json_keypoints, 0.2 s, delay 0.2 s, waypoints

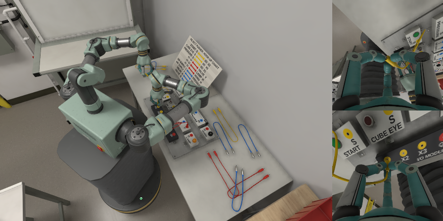R 408 -38 71, 0 0 -100, -100 -9 0, 6, tips 0 -11 145, 9 5 145, -10 5 144. L 496 127 166, -21 -20 -96, 84 -55 -7, 12, tips 0 16 131, 12 -7 131, -11 -6 131. Base. Camera -170 -502 1044, 47 32 -82, 57 -82 0
{"right": {"points": [407.9, -37.8, 191.3, 421.1, -36.4, 71.4, 395.3, -38.8, 71.3], "thumb": [0.0, -11.0, 145.0], "index": [9.4, 5.0, 144.5], "middle": [-9.8, 5.3, 144.3]}, "left": {"points": [520.6, 150.8, 280.8, 509.2, 118.3, 164.7, 482.5, 135.7, 166.9], "thumb": [0.0, 15.5, 131.2], "index": [11.7, -7.1, 131.2], "middle": [-11.0, -6.3, 131.4]}, "base": [0.0, 0.0, 0.000]}

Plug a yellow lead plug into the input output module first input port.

{"right": {"points": [408.3, -37.9, 187.9, 429.0, -35.7, 67.8, 387.4, -39.3, 67.9], "thumb": [0.0, 11.7, 130.4], "index": [-19.7, -12.6, 119.7], "middle": [19.2, -10.7, 119.3]}, "left": {"points": [520.4, 151.7, 281.4, 504.5, 122.3, 165.8, 487.7, 133.1, 167.0], "thumb": [0.0, 7.9, 126.3], "index": [9.8, -1.9, 128.6], "middle": [-11.1, -2.2, 130.7]}, "base": [0.0, 0.0, 0.001]}
